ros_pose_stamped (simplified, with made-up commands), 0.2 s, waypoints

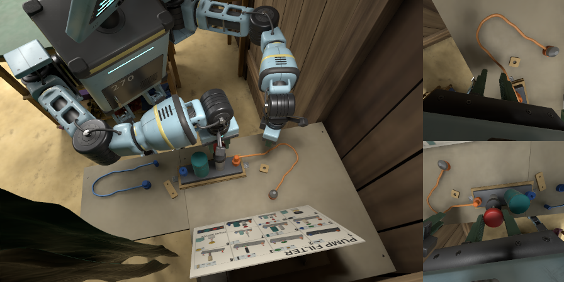R 535 49 205, 1 0 -100, -39 -92 0, 40. L 599 237 114, 0 1 -100, 46 -89 -1, 28. Base. Camera 813 -169 889, -40 27 -87, 65 76 -6
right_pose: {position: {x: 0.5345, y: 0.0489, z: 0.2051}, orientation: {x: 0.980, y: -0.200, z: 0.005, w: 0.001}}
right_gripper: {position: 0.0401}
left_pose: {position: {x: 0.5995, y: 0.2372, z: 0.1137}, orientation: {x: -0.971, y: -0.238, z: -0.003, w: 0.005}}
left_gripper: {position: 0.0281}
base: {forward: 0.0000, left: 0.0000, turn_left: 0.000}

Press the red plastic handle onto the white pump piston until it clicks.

right_pose: {position: {x: 0.5345, y: 0.0490, z: 0.1987}, orientation: {x: 0.980, y: -0.200, z: 0.005, w: 0.001}}
right_gripper: {position: 0.0317}
left_pose: {position: {x: 0.5995, y: 0.2371, z: 0.1136}, orientation: {x: -0.971, y: -0.238, z: -0.003, w: 0.005}}
base: {forward: 0.0001, left: -0.0001, turn_left: 0.000}
